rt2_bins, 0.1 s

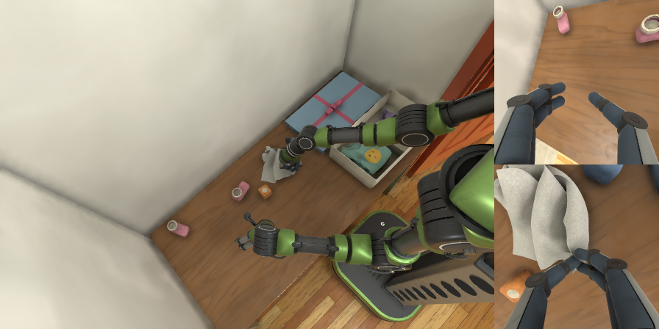R 566 159 61, 0 0 -100, -52 -86 0, 0, tips 0 -4 145, 12 5 146, -12 6 145. L 445 501 160, 41 43 -80, 14 -90 -41, 34, tips 0 26 146, 12 -25 147, -12 -25 147. Base. Camera 155 529 1257, 42 -18 -89, -65 -75 -15

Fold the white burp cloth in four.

0 128 128 128 128 128 128 255 128 128 128 128 128 128 128 128 128 128 128 128 128 128 128 186 128 128 128 128 128 128 128 128 128 128 128 128
